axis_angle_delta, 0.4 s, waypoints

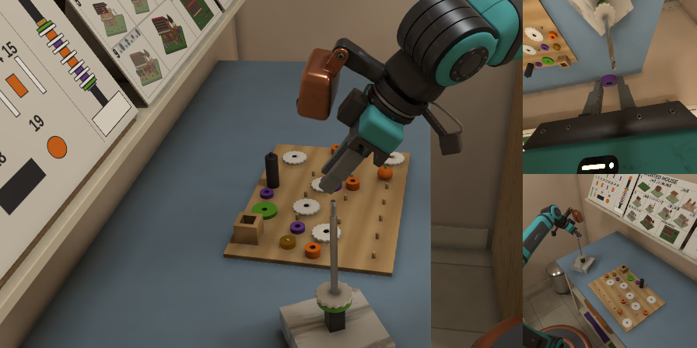R 521 284 1115, 57 2 -82, -5 100 0, 26. Camera 423 1002 1564, 22 -83 -52, -97 -22 -7

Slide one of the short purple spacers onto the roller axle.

position: -0.4 1.3 -0.4; rotation: 0.51 0.54 0.67 0.4; gripper: 0.0
